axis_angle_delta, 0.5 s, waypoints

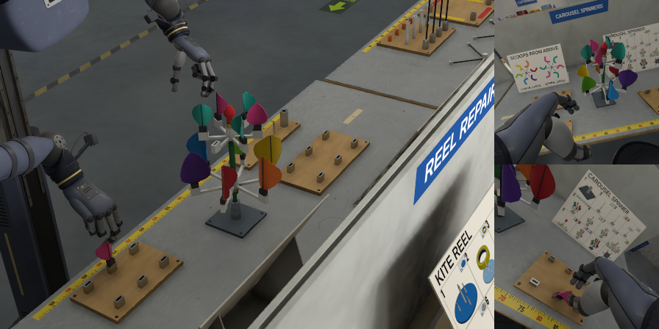R 237 -173 119, 0 0 -100, 96 -27 0, 16, tips 15 32 124, 24 63 125, 6 62 126, -10 40 66, -22 39 60. L 263 288 239, -4 -42 -91, -100 9 0, 70, tips 15 -4 125, 23 -89 125, 6 -89 125, -10 -41 66, -22 -39 60. Base. Camera 983 -1290 1139, -29 78 -55, 95 31 -5

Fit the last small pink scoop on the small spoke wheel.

right position: 0.0 0.0 -3.6; rotation: -0.06 0.08 -0.99 0.5; gripper: 1.5; thumb: 0.0 0.0 -0.1; index: 0.0 0.0 0.0; middle: 0.0 0.0 -0.1; ring: 0.0 0.1 -0.1; little: 0.0 0.0 0.0
left position: 0.0 0.0 0.0; gripper: 7.0; thumb: 0.0 0.0 0.0; index: 0.0 0.1 0.0; middle: 0.0 0.0 0.0; ring: 0.0 0.0 0.0; little: 0.0 0.0 0.0
base: 0.0 0.0 0.0
